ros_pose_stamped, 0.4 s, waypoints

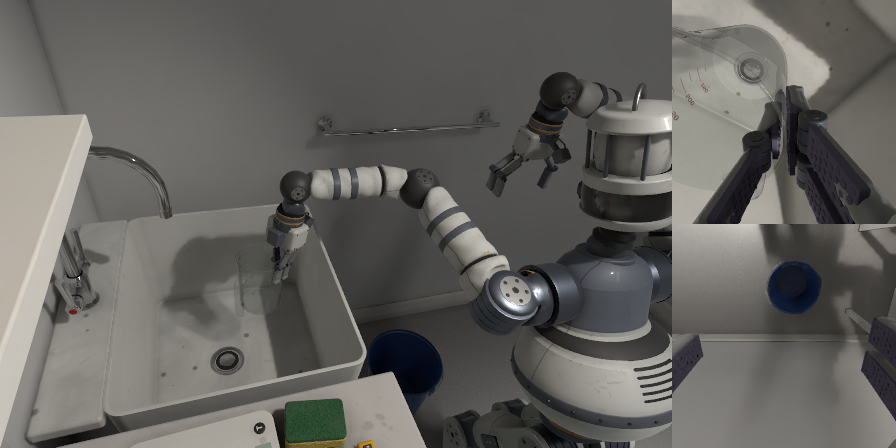R 277 47 1093, 0 0 -100, 0 100 0, 120. L 340 586 868, -10 18 -98, -81 -58 -2, 3. Camera -363 721 1587, 74 -28 -62, -29 -95 9
right_pose: {position: {x: 0.2775, y: 0.0474, z: 1.0929}, orientation: {x: 0.000, y: 1.000, z: 0.000, w: 0.000}}
right_gripper: {position: 0.1199}
left_pose: {position: {x: 0.3403, y: 0.5861, z: 0.8683}, orientation: {x: -0.886, y: 0.452, z: 0.088, w: 0.058}}
left_gripper: {position: 0.0030}

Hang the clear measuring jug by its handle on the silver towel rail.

right_pose: {position: {x: 0.2774, y: 0.0471, z: 1.0931}, orientation: {x: 0.000, y: 1.000, z: 0.000, w: 0.001}}
left_pose: {position: {x: 0.3927, y: 0.5684, z: 0.9520}, orientation: {x: -0.742, y: 0.655, z: 0.105, w: 0.102}}
left_gripper: {position: 0.0000}
